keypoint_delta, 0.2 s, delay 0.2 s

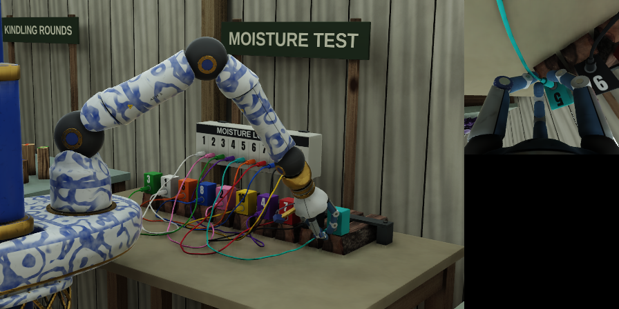R 244 513 1717, 41 82 40, 16 -50 85, 14, tips 0 -15 146, 16 9 146, -12 1 143. Base. Camera 1364, 0 18 98, 100 -1 0

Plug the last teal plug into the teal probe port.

R484524472526461551523438545t500499500i499499500m500502500 B500500500
